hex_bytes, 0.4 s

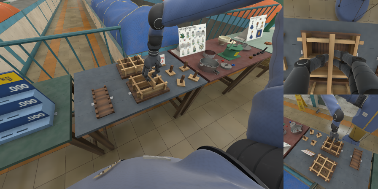R 63 455 540, -2 100 0, -91 -2 -42, 8, tips 0 -15 175, 15 15 177, -15 15 178. Base. Camera 598, 0 77 64, 100 0 0

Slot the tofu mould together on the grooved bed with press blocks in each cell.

80B7FD973800800800FF9800800800800800800800800800800800800
